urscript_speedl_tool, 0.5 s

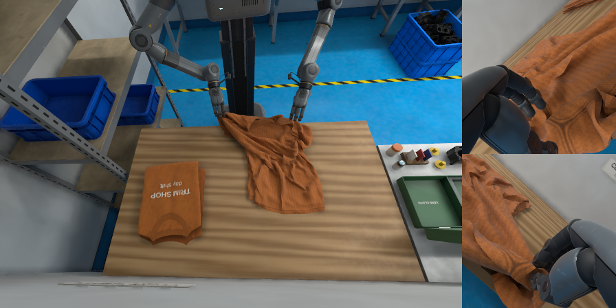R -118 880 734, 5 95 -31, 14 -31 -94, 0, tips 17 45 120, 25 59 125, 6 59 125, -13 52 121. L 262 892 709, -9 97 -23, 30 25 92, 44, tips 17 -16 123, 26 -77 125, 6 -77 124, -15 -77 121. Base. Camera 957, -7 87 48, 100 8 0

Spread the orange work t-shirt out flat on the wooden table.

speedl(in_tool([0.000, 0.000, 0.000, 0.00, 0.00, 0.00]), a=5) # right
rq_move(255) # right
set_thumb([0.000, 0.000, 0.000]) # right
set_index([0.000, 0.000, 0.000]) # right
set_middle([0.000, 0.000, 0.000]) # right
set_ring([0.000, 0.000, 0.000]) # right
speedl(in_tool([-0.007, -0.001, 0.060, 0.08, 0.02, 0.06]), a=5) # left
rq_move(143) # left
set_thumb([0.000, -0.001, 0.000]) # left
set_index([0.000, 0.003, 0.000]) # left
set_middle([0.000, 0.002, 0.000]) # left
set_ring([0.000, 0.000, 0.000]) # left
set_base([0.000, 0.000, 0.000])
